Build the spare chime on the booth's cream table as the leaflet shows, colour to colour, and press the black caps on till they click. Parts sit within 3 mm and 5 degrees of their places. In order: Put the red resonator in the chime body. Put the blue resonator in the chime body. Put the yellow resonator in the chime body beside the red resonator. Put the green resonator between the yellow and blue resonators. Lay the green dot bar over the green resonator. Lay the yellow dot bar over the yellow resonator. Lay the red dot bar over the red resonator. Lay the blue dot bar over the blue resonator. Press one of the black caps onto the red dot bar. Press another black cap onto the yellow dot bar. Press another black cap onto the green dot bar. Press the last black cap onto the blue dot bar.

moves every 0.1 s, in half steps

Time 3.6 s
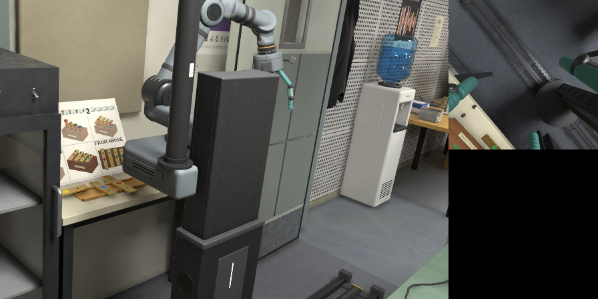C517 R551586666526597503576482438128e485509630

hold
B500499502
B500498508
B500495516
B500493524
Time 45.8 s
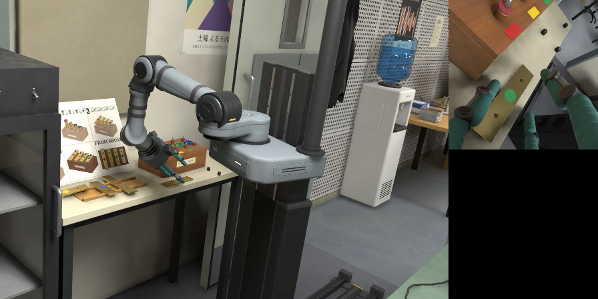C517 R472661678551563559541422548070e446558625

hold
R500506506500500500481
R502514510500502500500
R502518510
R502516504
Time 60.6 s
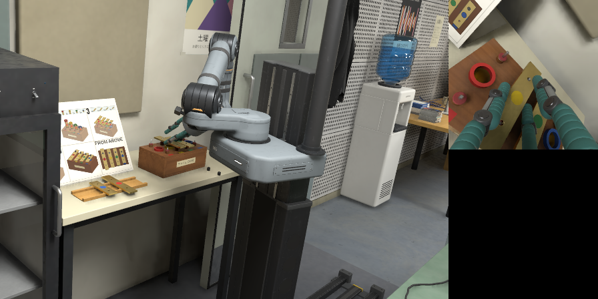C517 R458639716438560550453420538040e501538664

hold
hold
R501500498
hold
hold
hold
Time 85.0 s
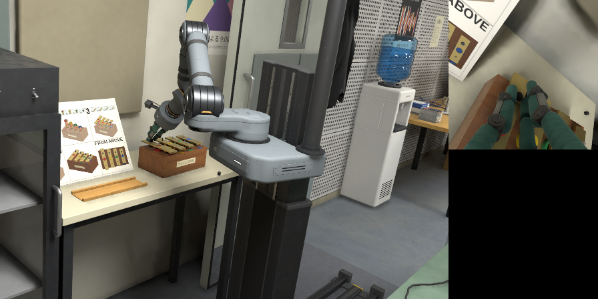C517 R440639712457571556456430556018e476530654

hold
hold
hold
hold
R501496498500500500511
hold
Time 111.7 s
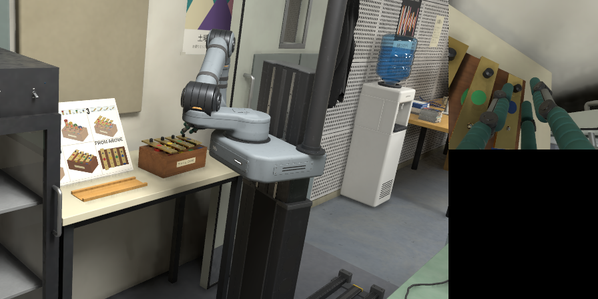C517 R474632735462557573474418550034e499533666

R525416464500498500540
R523408470499498502540
R523406472499500502540
R519418477
R513436482
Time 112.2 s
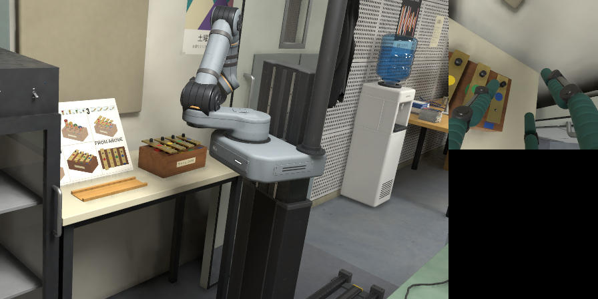C517 R480608727462557573474418550077e500514648

R509460489
R505484497
hold
hold
hold
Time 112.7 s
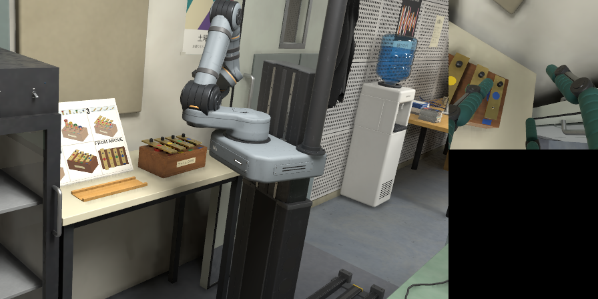C517 R481603725462557573474418551090e500510643

hold
hold
hold
hold
hold
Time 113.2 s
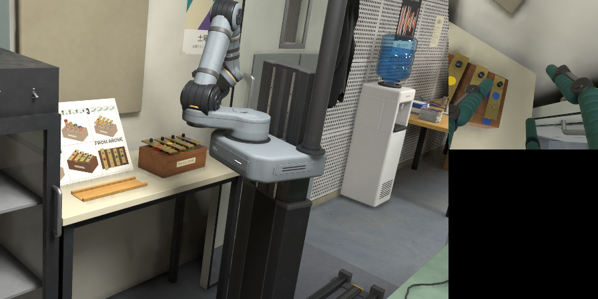C517 R481603725462557573474418550090e500510643

hold
hold
hold
hold
hold
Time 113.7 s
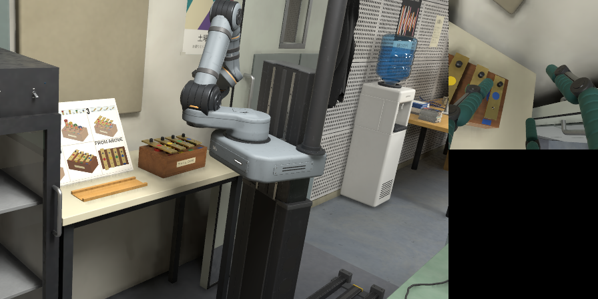C517 R481603725462557573474418550090e500510643

done
